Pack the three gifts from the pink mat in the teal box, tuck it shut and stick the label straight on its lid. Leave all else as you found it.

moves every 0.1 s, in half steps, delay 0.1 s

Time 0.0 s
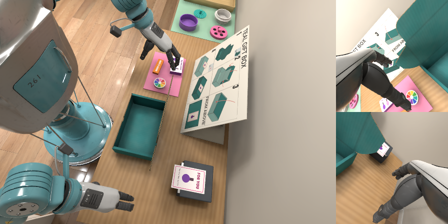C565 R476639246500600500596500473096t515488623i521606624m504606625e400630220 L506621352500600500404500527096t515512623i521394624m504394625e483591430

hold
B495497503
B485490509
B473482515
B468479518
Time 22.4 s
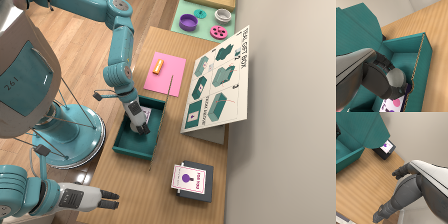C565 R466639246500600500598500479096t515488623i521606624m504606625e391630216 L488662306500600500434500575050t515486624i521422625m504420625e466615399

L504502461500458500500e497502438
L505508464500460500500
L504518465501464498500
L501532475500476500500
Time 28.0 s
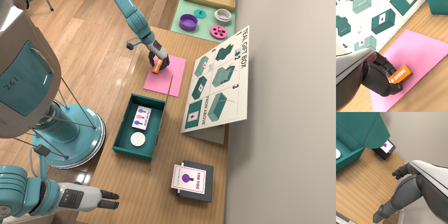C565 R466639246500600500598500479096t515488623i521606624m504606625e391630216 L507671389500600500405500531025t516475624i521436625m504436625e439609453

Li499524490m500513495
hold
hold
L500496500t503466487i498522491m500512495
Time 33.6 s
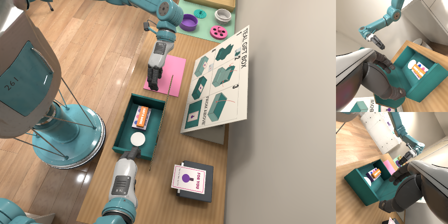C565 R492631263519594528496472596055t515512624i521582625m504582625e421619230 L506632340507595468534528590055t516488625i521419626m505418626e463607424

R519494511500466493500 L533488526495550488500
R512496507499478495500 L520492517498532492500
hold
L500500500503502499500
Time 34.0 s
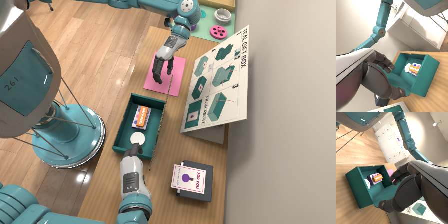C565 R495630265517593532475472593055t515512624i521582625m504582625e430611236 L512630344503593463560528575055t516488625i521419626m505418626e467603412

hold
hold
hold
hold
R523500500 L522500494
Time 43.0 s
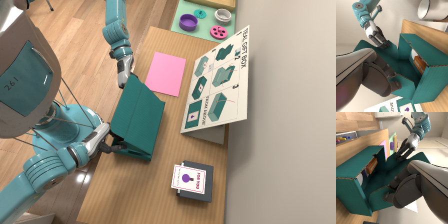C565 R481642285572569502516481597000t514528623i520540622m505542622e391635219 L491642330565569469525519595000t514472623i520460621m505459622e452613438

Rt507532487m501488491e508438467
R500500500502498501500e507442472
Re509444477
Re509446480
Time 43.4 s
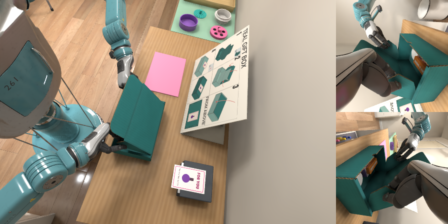C565 R481642285572569502516481597000t514528623i520540622m505541622e393622212 L491642330565569469525519595000t514472623i520460621m505459622e452613438

Re509448484
Re510450487
Re511452490
Re510456492
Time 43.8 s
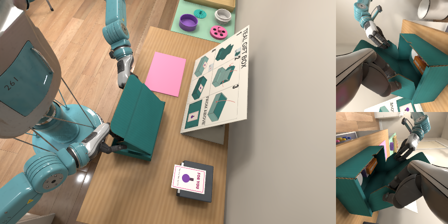C565 R481642285572569502516481597000t514528623i520540622m505542622e395611209 L491642330565569469525519595000t514472623i520460621m505459622e452613438

R501500498t504520494i498490494m501492494e508462495 L503500499t504481495i498510494m501507496
R501498498501500503500t501504499i500498499m500499499e505472496 L502498501499500502500t501497499i500502499m500501499
R502498497t500499500i500501500m500501500e503486499 L503498502500500504500t500501500i500499500m500499500
R502498497502500504500t500499500i500501501m500501500 L503498502t500501500i500499501m500498500
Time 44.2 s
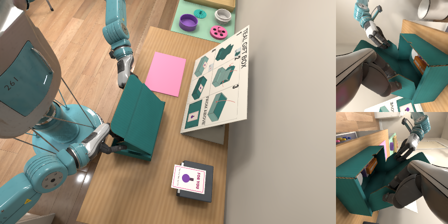C565 R481642285572569502516481597000t514528624i521540622m505542622e397603207 L491642331565569469525519595000t514473624i520460622m504458622e452612438

R502496497t501499500i500502501m500502500 L503496502t500501500i500498501m500498500
R502496497501500503500t501499500i500502501m500502500 L505496503501500503500t500501500i500497501m500498500
R501498494t501495500i500512501m500514502 L505496503t501505500i500488501m500487501
R501498494501500503500t501491500i501521502m500522502 L504496505501500503500t501506500i501479502m500478502
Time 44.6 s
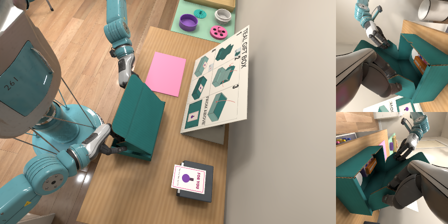C565 R482641284571571503516480597003t514525624i521543623m504545623e397602207 L492642331563571469525519595004t514475624i521458623m504455622e453611439

R494492499t500488500i501527502m500521501 L494490506t501503501m500483502
R476476505504502500500t500492501i500522502m500518501 L476476509t500499501i500486502m500489502
R460464513512508500500t500497501 L460464516499500502500t500496500i500493501
R457464521522514499500t500502500 L459462529t500495500
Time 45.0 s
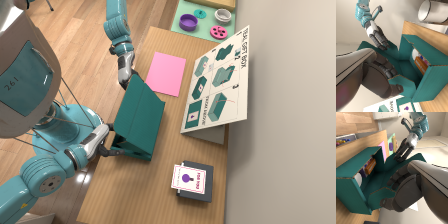C565 R480639284570571504517479596039t515514624i521569625m504569624e395601206 L490639332562572469525520595028t515480624i521437625m504436624e452609440

R466476531530518497500t500504500 L471472546501500505500t500495500
R478492538540524496500t500505500 L490488564501500510500
R488500544549530496500 L513502573500502516500
R492504544554532495500 L545512561500504523500
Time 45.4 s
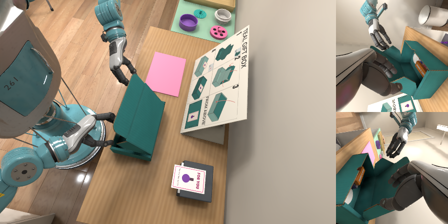C565 R472634290572569509529459587042t515517624i521574626m504574625e389610206 L484633342560574469524520595026t515474624i521434625m504434625e446603449

R493506543555534493500 L572518540501504531500
R493506543555534493500 L592522510500504535500
R494504545553534492500e454642610 L601526490501504538500
R492500549554534490500e443634636 L604528480501504538500
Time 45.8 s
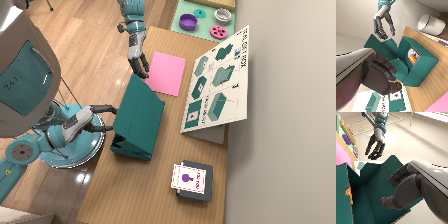C565 R471634300578561517544429555040t515519625i521574626m504574625e384638219 L497637351542585468522525594025t515473624i521434625m504434625e446601449

R489490547553532485500e429616656 L603528479502504536500
R488470540542524476500 L589526471500504532500
R488450532528516468500 L576524461500502528500
R488434528521510461500 L548522442501500522500
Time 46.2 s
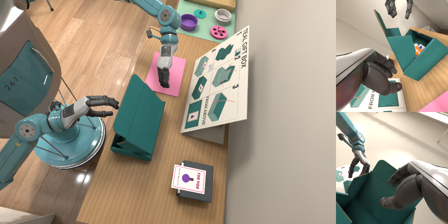C565 R469631310587545519542411515039t515519625i521574626m504574625e371661248 L517643346517593467518530594025t515473624i521434625m504434625e461606428

R489422523515506455500e470520598 L515520419502500513500e528498412
R490418522510502452500e499510564 L494518408503500506500
R495422520506502455500e538504515 L485514408
R506428513507502457500e576496473 L481514410502498501500
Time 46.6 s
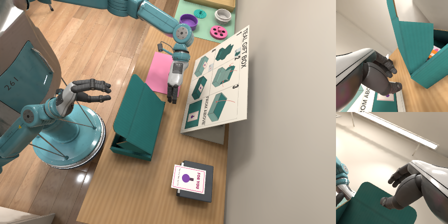C565 R467614315597514518513401502039t515519625i521574626m504574625e365666269 L521647330505594467516532593025t515473624i521434625m504434625e468607407

R525438496507500465500e594488455 L478520411
R546454481505500475500e586484460 L478530415499500502500
R560476468 L481548433
R558490469 L485552454
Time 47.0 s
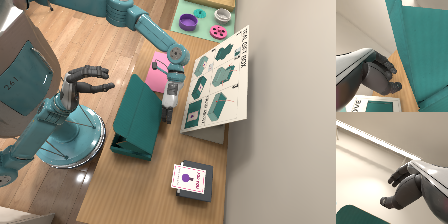C565 R472600315598488517488401498039t515519625i521574626m504574625e381664263 L517652311504595468515531594025t515473624i521434625m504434625e468608395

R534496481 L492534479
R510500494500500500500
hold
hold
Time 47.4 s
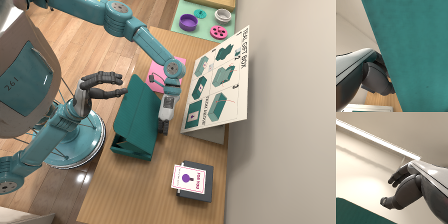C565 R480599310598487517487401498039t515519625i521574626m504574625e388662259 L515659305504595468515532594025t515473624i521434625m504434625e467612389

L500500500
hold
R503506499 L497500501
R505514499498500503500 L496500500
R505518499 L495500501
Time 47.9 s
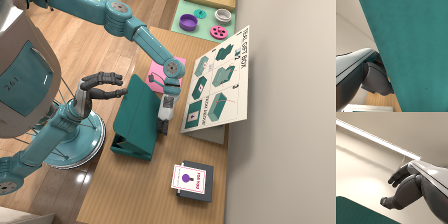C565 R481600310598487517487401498039t515519625i521574626m504574625e388662259 L514659305504594467515532594025t515473624i521434625m504434625e467612390

R503516499 L495500501
R495516501503500495500
R485518503504500486500
R480520502504502481500
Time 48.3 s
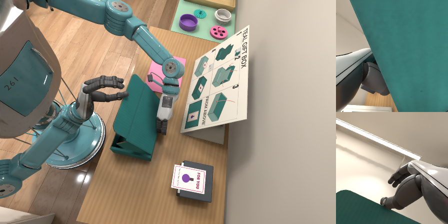C565 R480604310597486517486401497039t515520625i521574626m504574625e388662257 L513659305504595468515532594025t515473624i521434625m504434625e467612391

R480522502504500481500
R479528504503500483500t500498500
R479534504502500485500
R481540505501500487500t500495500
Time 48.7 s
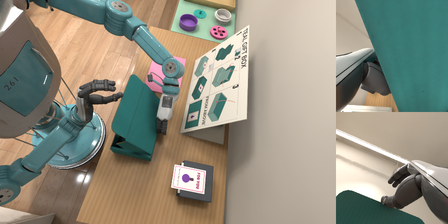C565 R475608311595472516472404495035t516524624i521574626m504574625e389660252 L513659305504595468515532594025t515473624i521434625m504434625e467612391

R484544504502500489500t499493500
R492544502t499491501 L500502500
R495536501t500498500
R499536502499500502500t500501500
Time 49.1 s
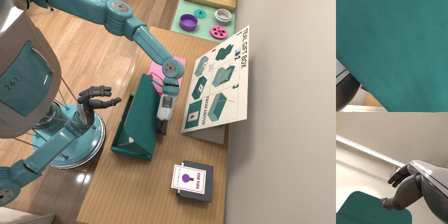C565 R472616312593466516466406494041t515517624i521574626m504574625e388660251 L513659305504595468515532594025t515473624i521434625m504434625e467613391

R505538499499500506500
R510534499498500515500
R512528500496500523500
R509518501496500519500
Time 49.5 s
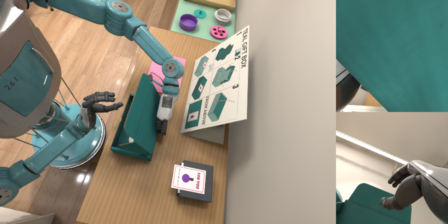C565 R473624311595473516473404495040t515519624i521574626m504574625e387660251 L513659305504595468515532594025t515473624i521434625m504434625e467613391

hold
hold
R501500498
hold
R508476498499500506500e492504505
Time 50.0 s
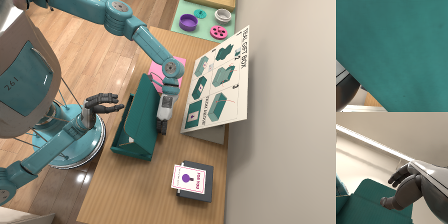C565 R474626311596479517479402496040t515519624i521574626m504574625e385660250 L513659305504595468515532594025t515473624i521434625m504434625e467613391

R517442498499500513500
R520420498497500517500
R522416499496500519500
R521422496497500517500
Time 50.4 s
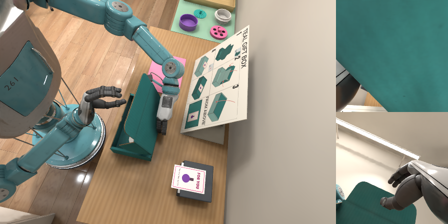C565 R478614311598489517489401498040t515519624i521574626m504574625e384661252 L513659305504595468515532594025t515473624i521434625m504434625e467613391

R521430496498500515500e508512558
R524436495496500514500e534498529
R534444494496500514500e565480487
R546458492496500514500e580466463
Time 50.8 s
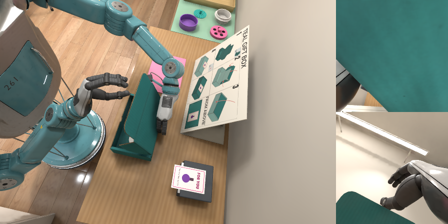C565 R483600310599500517500400500040t515519624i521574626m504574625e387663262 L513659305504594467515532594025t515473624i521434625m504434625e467612391

R552474491498500515500
R545488491499500513500
R524504495498500508500
R503516499
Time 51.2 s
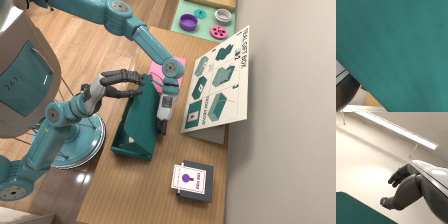C565 R493595308598510517510400501040t515519624i521574626m504574625e401656256 L513659305504595468515532594025t515473624i521434625m504434625e467612391

R490520501
R486516501502500497500
R480514502503500490500e467520517
R475516504503500483500e457524526
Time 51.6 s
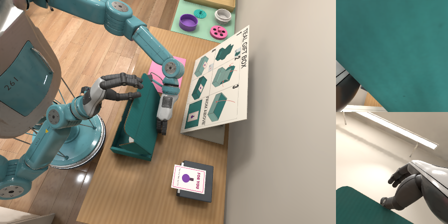C565 R491599308598509517508400501039t515519624i521574626m504574625e398658256 L513659305504595468515532594025t515473624i521434625m504434625e467613391

R474520505503500479500e455522522
R474526505503500479500e467510501
R474530505504500481500t500497501e482500475
R476534505504498481500t500494501e494492464
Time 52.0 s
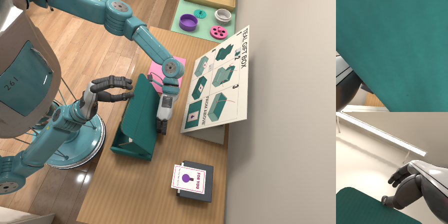C565 R485602309598494516494400499035t515524623i521574626m504574625e390662260 L513659305504594468515532594025t515473624i521434625m504434625e467612391

R481538505503498483500
R485540505501500487500t500488502
R492542502t500485502
R499546502499500502500t499481502 Li500499500
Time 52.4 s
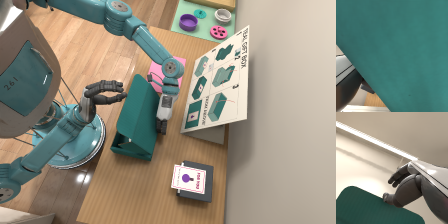C565 R480609310597483517483402497035t516524624i521574626m504574625e389660253 L513659305504594468515532594025t515473624i521434625m504434625e467612391

R500536500500500504500t500497500
R500528500499500506500t500503499
R503516499t500505500
hold
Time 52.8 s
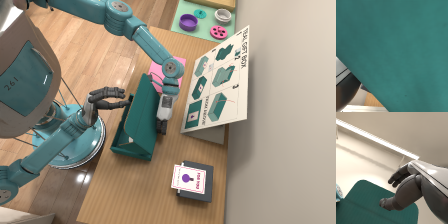C565 R480616310597485517486401498042t515517624i521574626m504574625e387660251 L513659305504595468515532594025t515473624i521433625m504434625e467613391

R500500500 Li500501500
Rt500501500
R501486503500500504500
R502454508499500513500
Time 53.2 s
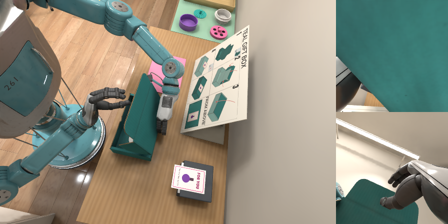C565 R480616310598486517486401498040t515519625i521574626m504574625e387660251 L513659305504595468515532594025t515473624i521433625m504434625e467613391

R503430511499500518500
R505426512497500517500e499518564
R507430509497500517500e531502534
R520440505497500517500e567478488
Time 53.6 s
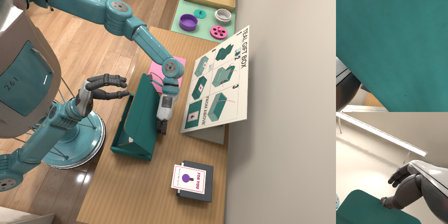C565 R482603312599498517498400499039t515519625i521574626m504574625e386663261 L513659305504594467515532594025t515473624i521434625m504434625e467613391

R538456502496498519500
R550474497494500518500
R553490492496500514500
R553498489497500512500
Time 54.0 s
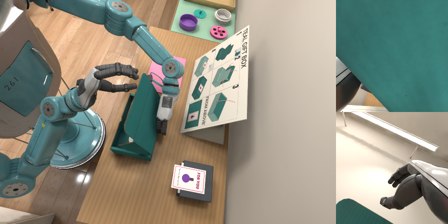C565 R490595312598511517511401502039t515519625i521574626m504574625e401657258 L513659305504595468515532594025t515473624i521434625m504434625e467613391

R551500488498500511500
R532506493499500506500
R510512499
R497514501
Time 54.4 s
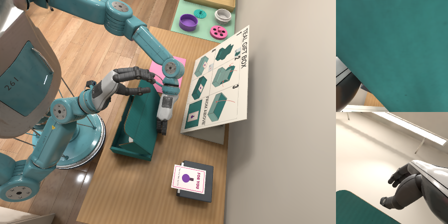C565 R498596311597517517517401503039t515519625i521574626m504574625e408653255 L513659305504595468515532594025t515473624i521434625m504434625e467613391

R496512500
R490510501501500498500
R483508502501500494500e481512505
R480508502502500489500e474516508
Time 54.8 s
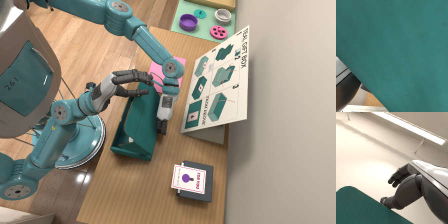C565 R497598311597516517516401503039t515519625i521574626m504574625e405654256 L513659305504595468515532594025t515473624i521434625m504434625e467613391

R477510503502500485500e469520514
R475514504504500481500e461524519
R473516503504500481500e460522516
R482514503503500488500t499497500e473514510
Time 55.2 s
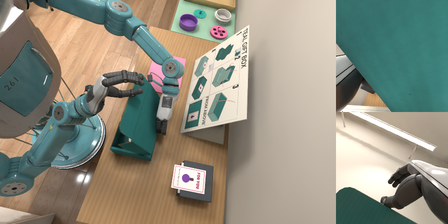C565 R491600311598504517504400501037t515522624i521574626m504574625e399658259 L513659305504594468515532594025t515473624i521434625m504434625e467613391

R495508501501500494500t499496500e488506505
Rt499495500
Rt500493500
hold
